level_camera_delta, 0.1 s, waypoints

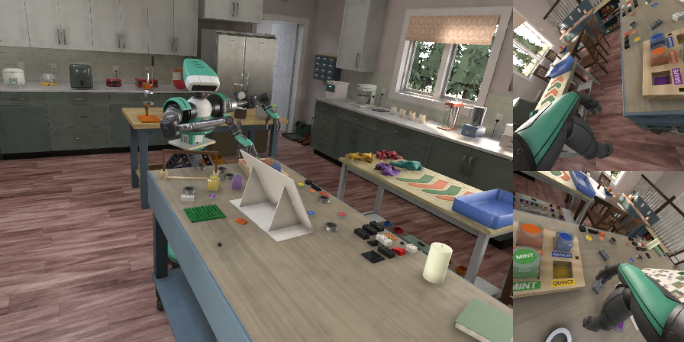R -9 631 1926, -1 100 0, 94 0 -33, 74, tips 15 2 125, 24 91 126, 7 91 125, -10 40 66, -21 39 59. L 151 576 2423, -1 100 0, -83 -1 55, 65, tips 15 -7 124, 24 -86 126, 6 -87 125, -10 -41 66, -21 -39 60. Base. Camera 770, 3 34 94, 100 -8 0

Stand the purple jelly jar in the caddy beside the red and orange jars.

R488501471500495500501t500500500i500500500m500500500r500500499l500500500 L500500499501501500501t500500499i500500500m500500500l500500499 B500500500
